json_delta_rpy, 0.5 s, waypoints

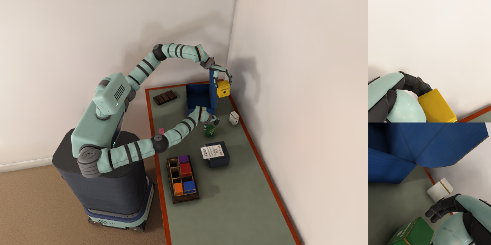R 618 227 841, 0 -1 -100, 73 68 0, 59, tips 12 3 105, 20 75 106, 6 74 105. L 657 252 1147, 29 -48 -83, -92 -38 -10, 52, tips 13 -6 105, 20 -71 106, 6 -71 105. Base. Camera 609 -734 1956, -10 65 -75, 99 15 0

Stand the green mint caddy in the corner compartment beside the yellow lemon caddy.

{"right": {"position": {"x": 0.3, "y": 0.3, "z": -5.5}, "rotation": {"roll": 0.0, "pitch": 0.1, "yaw": 0.0}, "grip": 0.31, "thumb": {"thumb_x": 0.5, "thumb_y": 12.4, "thumb_z": -0.3}, "index": {"index_x": 0.0, "index_y": -15.0, "index_z": -0.4}, "middle": {"middle_x": -1.0, "middle_y": -12.6, "middle_z": -0.7}}, "left": {"position": {"x": 0.2, "y": 0.1, "z": 0.4}, "grip": 0.45, "thumb": {"thumb_x": 1.9, "thumb_y": -26.1, "thumb_z": -4.0}, "index": {"index_x": -0.9, "index_y": 11.7, "index_z": -0.9}, "middle": {"middle_x": -0.4, "middle_y": 13.7, "middle_z": -2.9}}, "base": {"forward": 0.0, "left": -0.1, "turn_left": 0.0}}
